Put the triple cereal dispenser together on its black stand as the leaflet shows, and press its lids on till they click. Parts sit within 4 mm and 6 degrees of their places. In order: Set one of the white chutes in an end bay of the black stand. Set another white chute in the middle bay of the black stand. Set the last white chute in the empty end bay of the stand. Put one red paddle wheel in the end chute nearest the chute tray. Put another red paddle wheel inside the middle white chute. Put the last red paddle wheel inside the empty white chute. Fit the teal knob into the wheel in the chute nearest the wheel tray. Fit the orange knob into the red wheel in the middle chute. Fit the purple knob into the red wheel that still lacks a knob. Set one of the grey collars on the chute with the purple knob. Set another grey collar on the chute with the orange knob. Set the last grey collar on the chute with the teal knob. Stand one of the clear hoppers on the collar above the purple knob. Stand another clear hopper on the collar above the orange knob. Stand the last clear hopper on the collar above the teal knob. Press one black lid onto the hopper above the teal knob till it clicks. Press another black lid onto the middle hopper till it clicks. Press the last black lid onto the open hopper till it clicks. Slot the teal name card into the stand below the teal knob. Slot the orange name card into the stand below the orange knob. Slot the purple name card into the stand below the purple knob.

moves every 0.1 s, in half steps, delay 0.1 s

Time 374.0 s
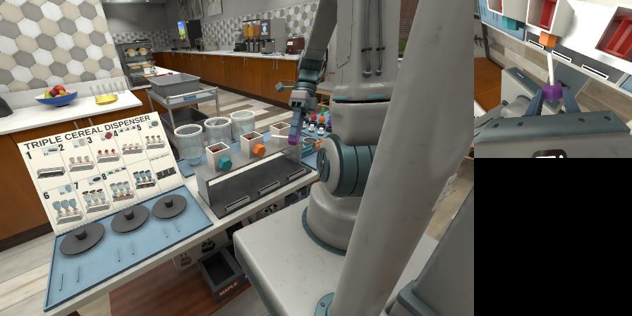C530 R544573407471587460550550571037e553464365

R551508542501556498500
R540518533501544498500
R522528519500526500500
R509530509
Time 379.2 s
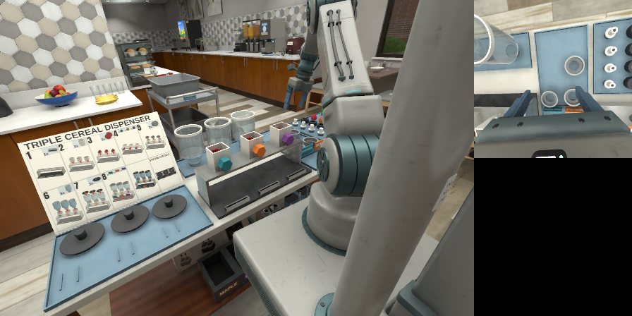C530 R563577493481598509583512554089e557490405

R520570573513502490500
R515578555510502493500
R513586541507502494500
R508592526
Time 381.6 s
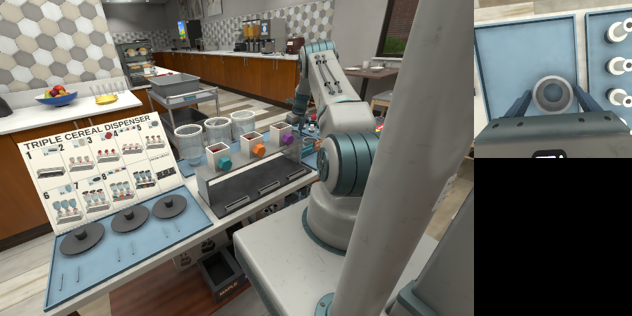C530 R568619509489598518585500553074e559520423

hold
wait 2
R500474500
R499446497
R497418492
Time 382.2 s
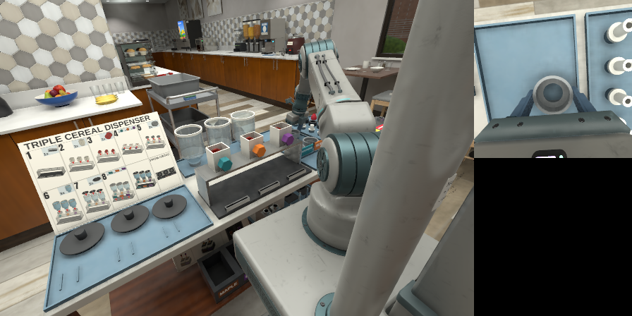C530 R568619509489598517585500553072e559519423

R492412483e484440471
R488408473e481432465
R482412461
R479416449
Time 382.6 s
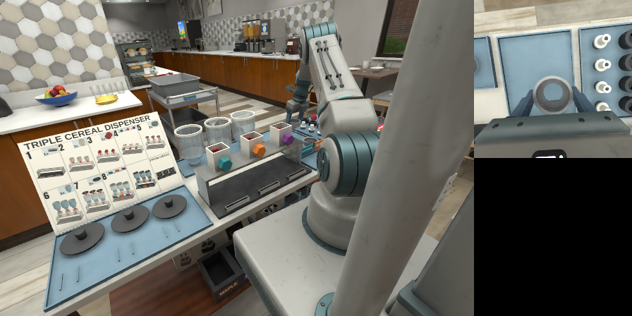C530 R567603507489598518585500553072e557507418

R472420435
R465426421
R461434410
R458444403
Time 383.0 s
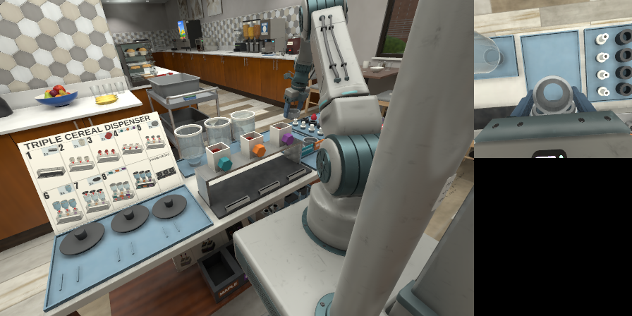C530 R561585494489598518585500553072e553490405

R455452399
R452460396
R453464394
R454468392
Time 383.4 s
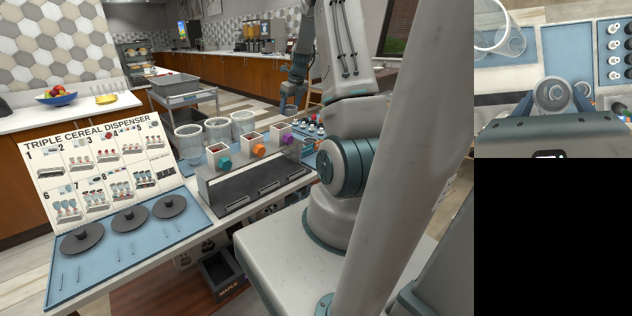C530 R552575474489598518585500553072e549475387

R454468392
R454470396
R458476403
R465486421
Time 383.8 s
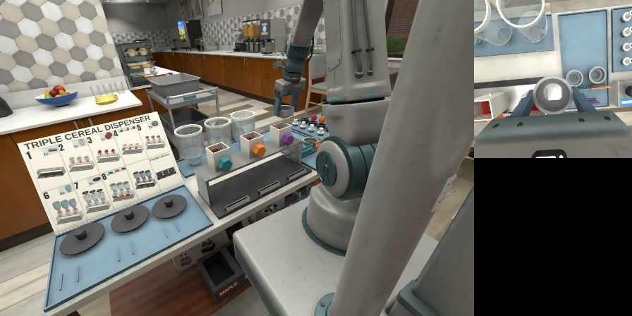C530 R543568452489598518585500553072e547465367

R474496440
R484512467
R495522487
R500520500
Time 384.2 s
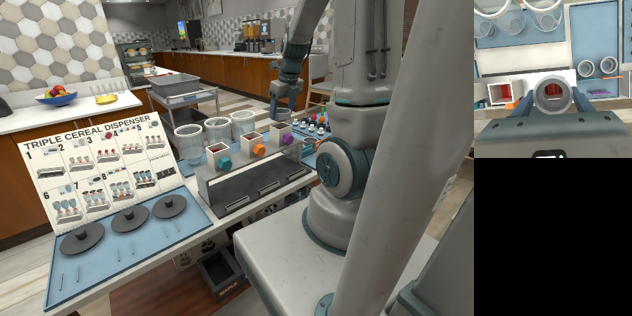C530 R537567439489598518585500553072e548462356

hold
R500500500
hold
hold
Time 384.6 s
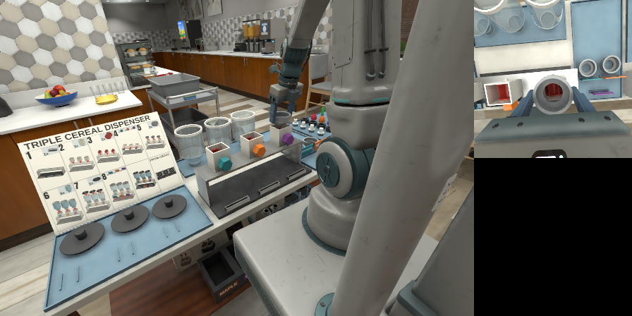C530 R537570439488598518585500553072e547462358

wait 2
R502512501500502500500
R503522503
R503530503500502500500
R502526501
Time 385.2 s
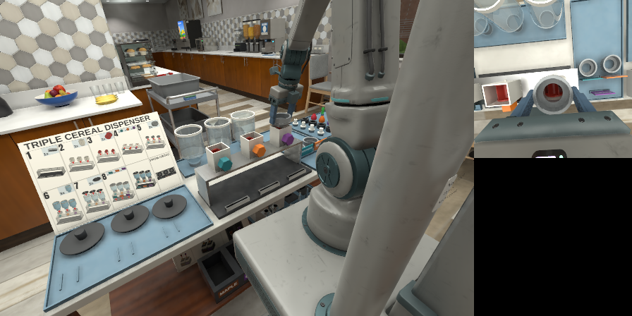C530 R538571439489598518585500552072e547462359

R501518498
hold
R500502500
hold
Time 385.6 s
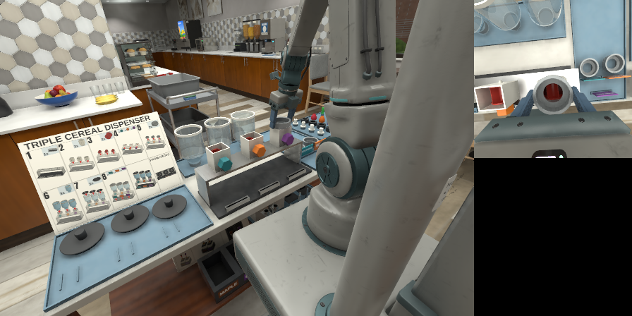C530 R538575439489598518585500552072e547463361

hold
R500502500500500500515
hold
hold
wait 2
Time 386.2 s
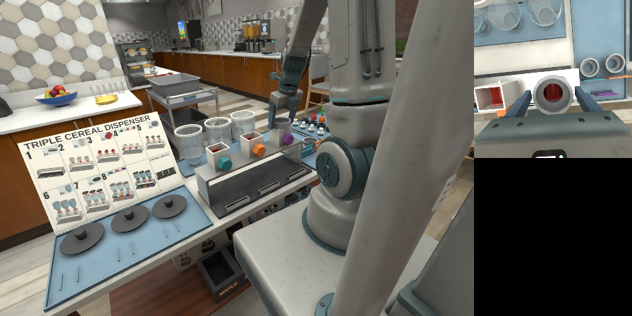C530 R538576439489598518585500552087e547463361

hold
R500476500
R501454503
R511446509501504498500
R523454521498508499500
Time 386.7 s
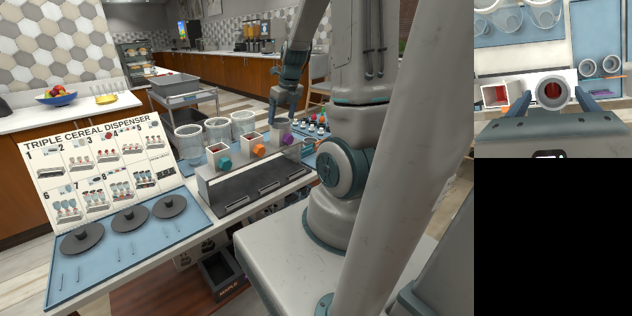C530 R538570440489598518585500552087e547462359

R546468545495514498500
R568480563491522496500
R582490576489526495500
R587496580489528495500
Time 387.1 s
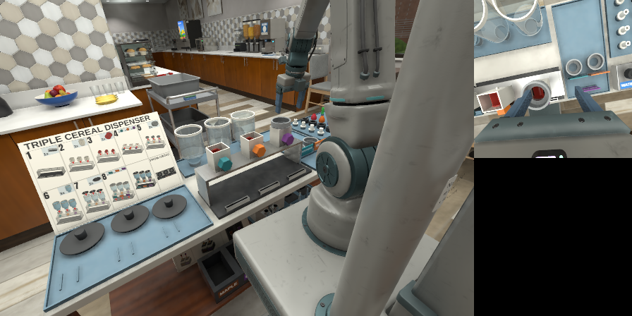C530 R548564449493599515591500541087e548463362

R589502581489528495500
R587510580489528495500
R582526576490526498500
R578544572490524498500
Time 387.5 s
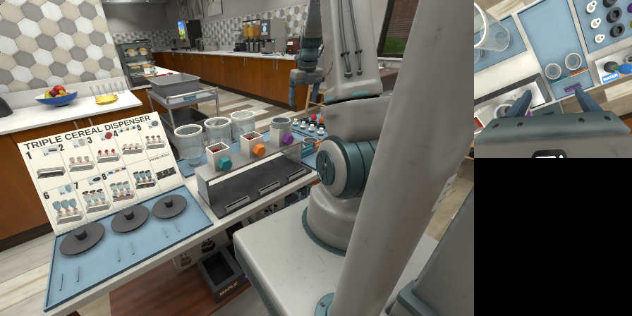C530 R566565465498600508597500523087e549470380

R567564561492522499500
R554578550495518498500
R540586538496514498500
R530590526498510499500
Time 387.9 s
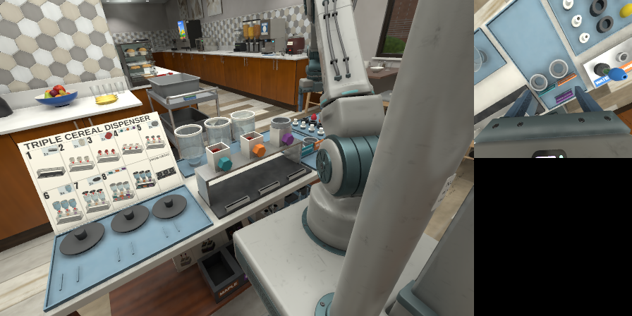C530 R579578477500600502600500509087e553483398

R521594518498506499500
R514594513498504499500
R509594510500504500500e502550540
R506592505
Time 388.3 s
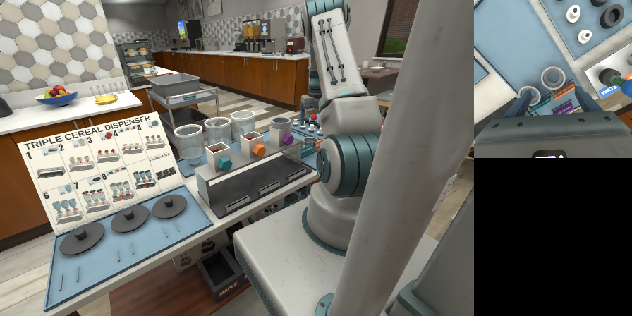C530 R583594480500600500600500505087e555494409

R502574501
R500550500500500500500
R500524500
R500508500
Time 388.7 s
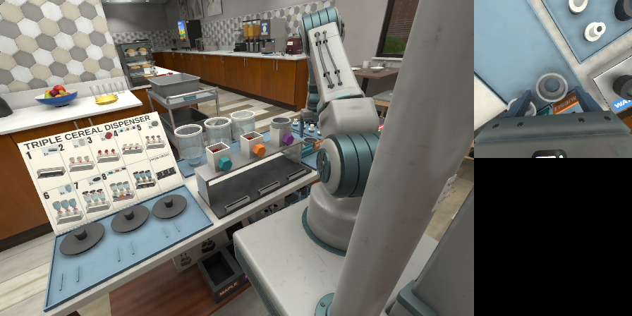C530 R583610481500600500600500504087e556502414

hold
hold
R500500500
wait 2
R496518498
R495534498
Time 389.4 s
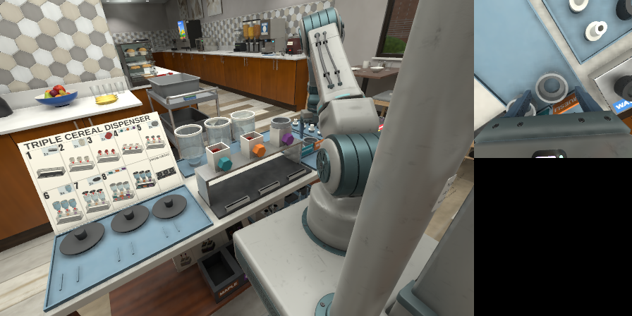C530 R583610481500600500600500504087e556502415

R496544498
R500536500
R501524498
hold
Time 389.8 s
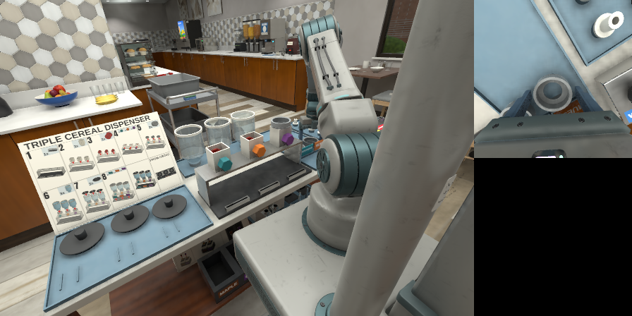C530 R583618481500600500600500504087e556506417

hold
R500498500502500501477
hold
hold
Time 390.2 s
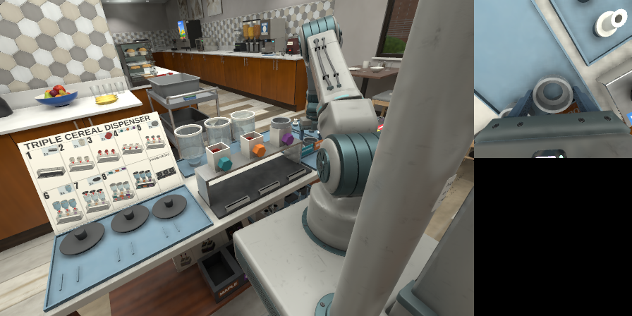C530 R583619481500600501600500504072e556506417

hold
hold
R500500500500500500492
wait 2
R500474500
R500448500
R498420499
R495412496498498499500
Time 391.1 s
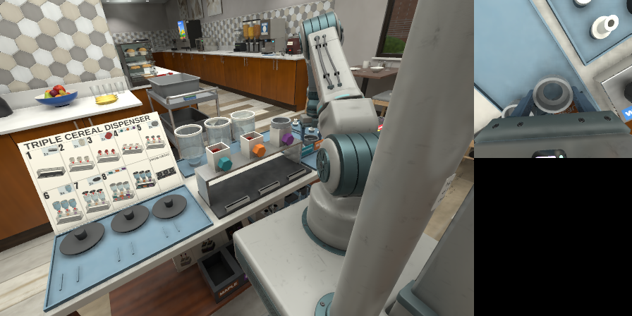C530 R583614481500600501600500504072e556503415

R492404494
R489404491
R484404486500500500500
R480406482
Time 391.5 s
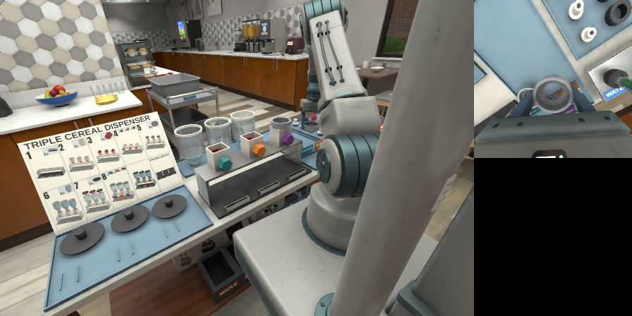C530 R581596480500600500600500504072e554494408

R473410477
R466414474
R453416464500498500500
R442420452
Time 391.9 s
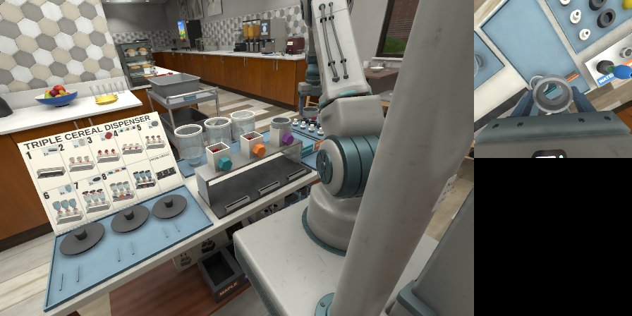C530 R576577475500600501600500504072e551484399

R430430440498496499500
R420446434
R413466431
R410480427499498502500
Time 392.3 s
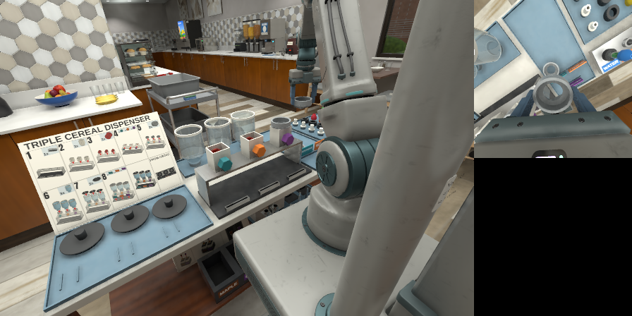C530 R563564464500600501600499506072e546473384

R409490424499496502500
R409496424
R407500424498496499500
R407500424
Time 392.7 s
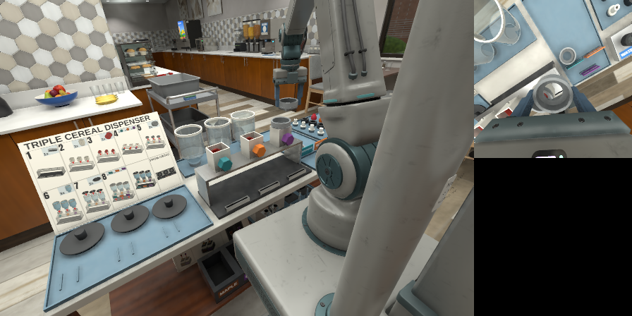C530 R544561450500600501600500508072e542466370

R409502424
R409504424499498502500
R412508428499496502500
R415512431
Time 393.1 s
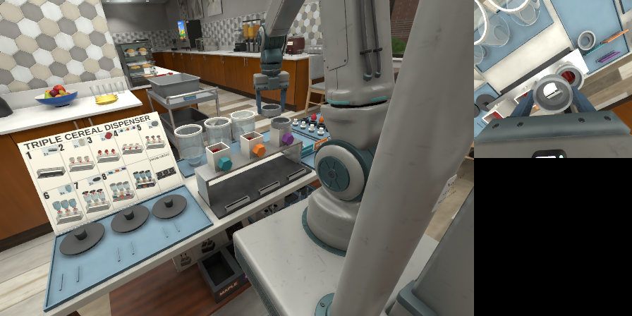C530 R526562434500600500600500510072e542463358

R428520440
R443528451500498500500
R467534472
R487534490
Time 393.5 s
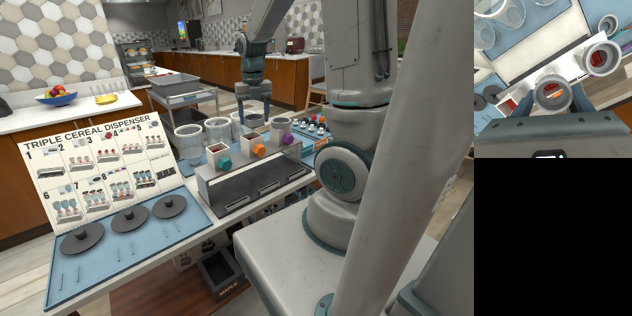C530 R511565422500600500599500512072e541462353

R498522499
hold
hold
hold
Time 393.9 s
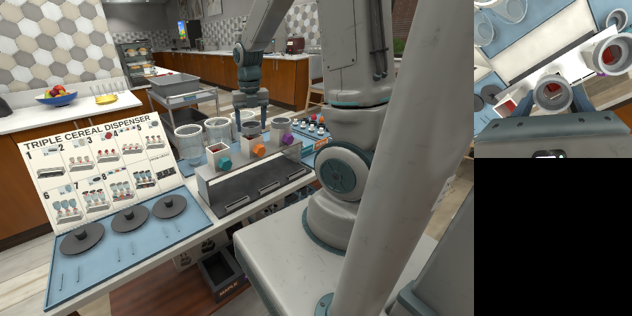C530 R509570421500600500599500512072e539462355

hold
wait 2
R501512503
R501522503499500502500
R501528503
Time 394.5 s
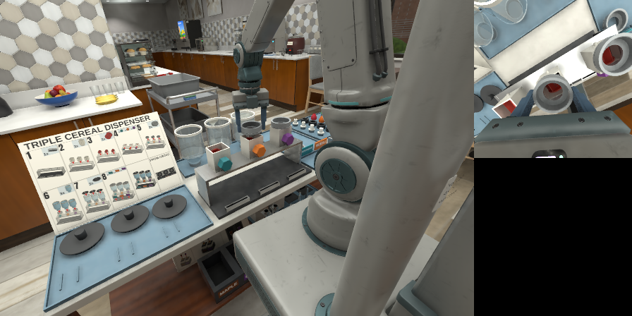C530 R509571421500600501599500512072e539462355

R500526500
R500518500
hold
hold
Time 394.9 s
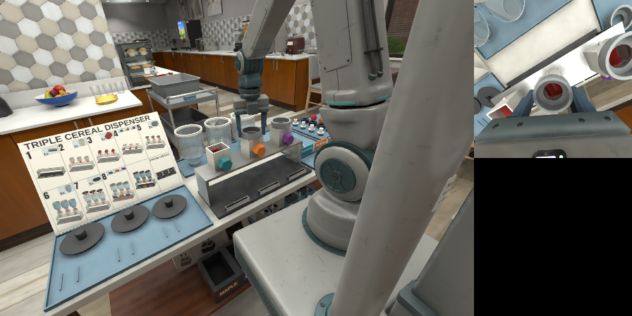C530 R509575421499600500599501512072e537463358

R500500500500500500515
hold
hold
R500498500
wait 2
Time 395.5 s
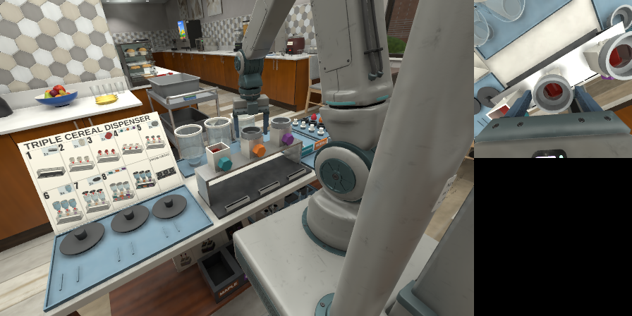C530 R509575421499600500599501512087e537463358

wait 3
R500474500
R501450503
R509440515
R519448535500502500500
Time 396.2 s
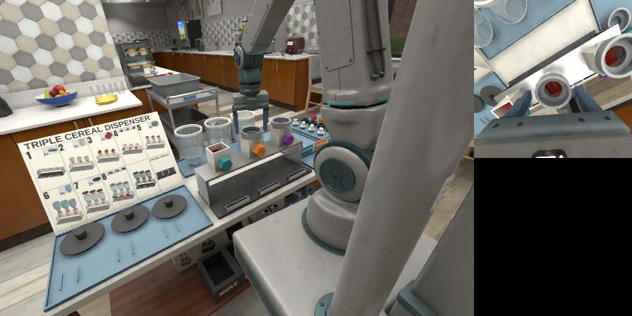C530 R509571421499600500599501512087e539462355

R536468566
R552486589500504500500
R563500598
R571502597500504500500
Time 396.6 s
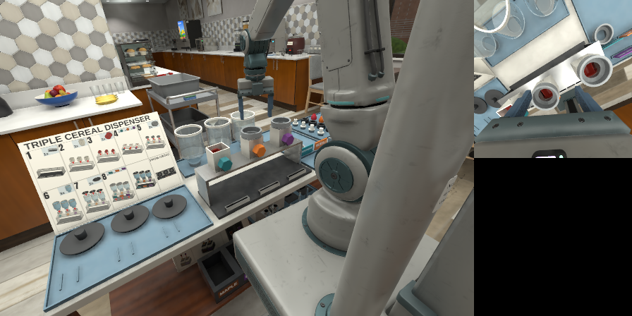C530 R516563433499600500599501511087e539463359

R580502590501504498500
R585500584501504498500
R593500576500504500500
R597500567500504500500e511524553
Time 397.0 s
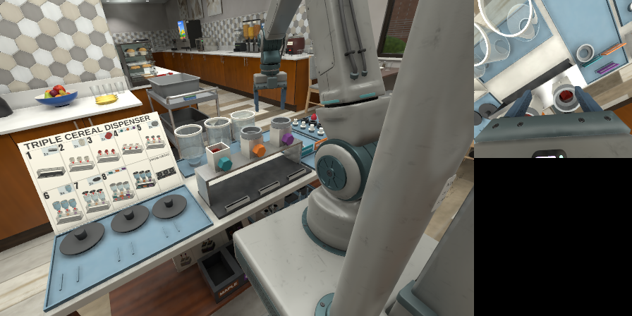C530 R531563451500600500600500508087e538468372

R602502556500504500500e515522546
R597502543501504498500
R582512532
R563526521
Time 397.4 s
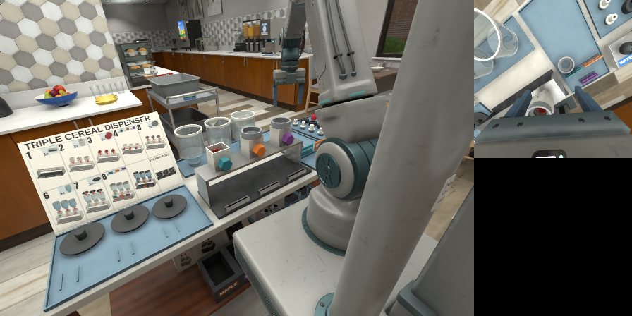C530 R551563463500600499600500505087e542472383

R541560512500502500500
R527586508
R517602505
R512600503
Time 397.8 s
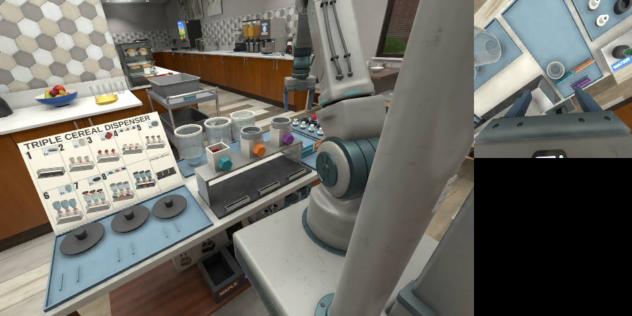C530 R561574466500600499600500504087e545477390

R506598501
R504596500
R502596501
R502592501
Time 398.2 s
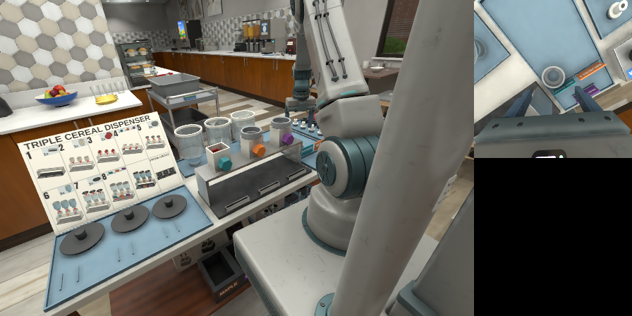C530 R563594466500600499600500504087e545484399

R500572500
R500550500
R498524499
hold
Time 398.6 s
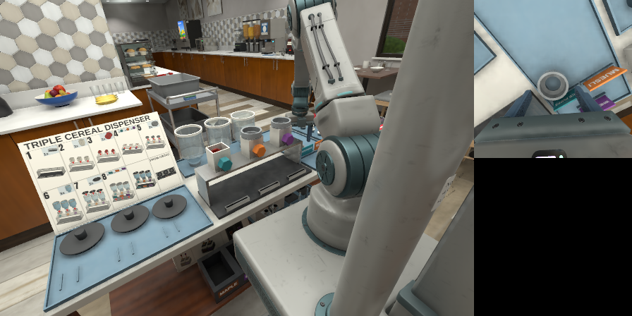C530 R563609467500600499600500504087e546491406

R500500500
hold
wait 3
R500518500502502501500
R502536501
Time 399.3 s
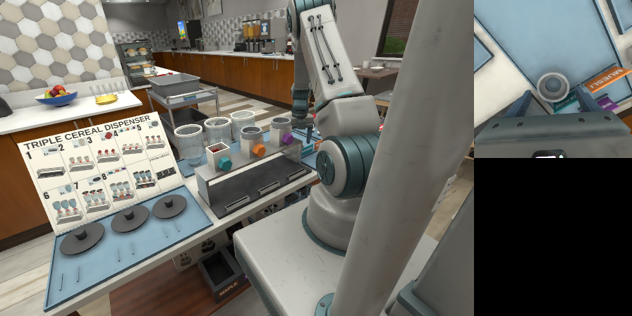C530 R563610467500600499600500504087e546491406

R502546501
R502538501
R498522499
hold
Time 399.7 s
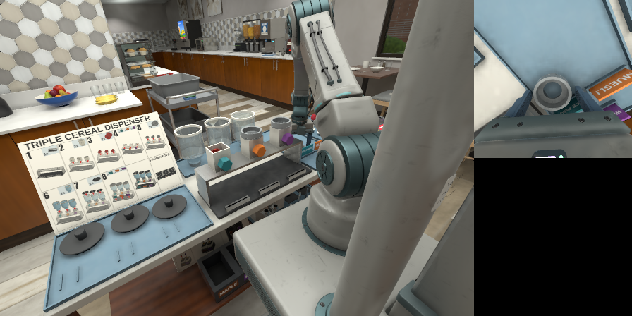C530 R563618467500600500600500503087e547495410

R500500500503500499500
R500498500503500499477
R500498500500500500500
hold
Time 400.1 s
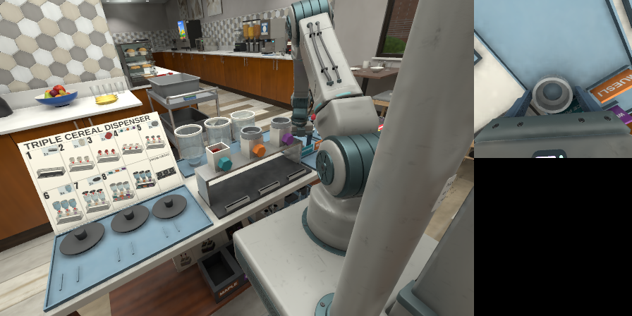C530 R563619467500600501600500503075e547495410

hold
hold
R500500500500500500492
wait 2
R500474500
R500448500
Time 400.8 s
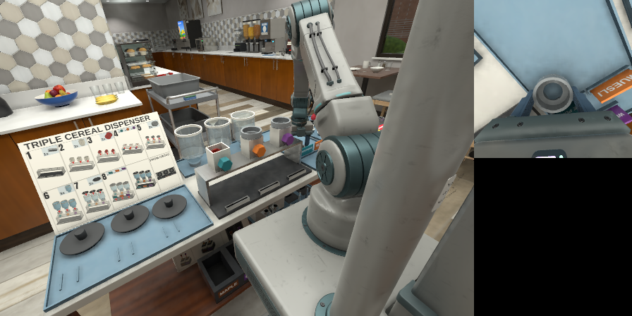C530 R563619467500600501600500503072e547496410

R498420499500498500500
R497410497
R497402497500498500500
R495400496500496500500
